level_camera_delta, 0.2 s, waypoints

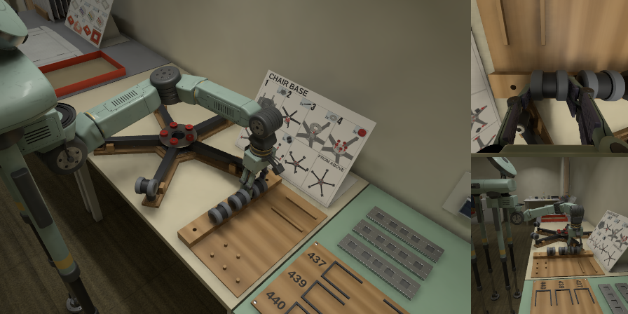R 101 766 750, -3 100 4, -72 0 -69, 58. Base. Camera 828, 4 66 75, 100 -6 0

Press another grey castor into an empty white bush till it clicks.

R500499500500500500460
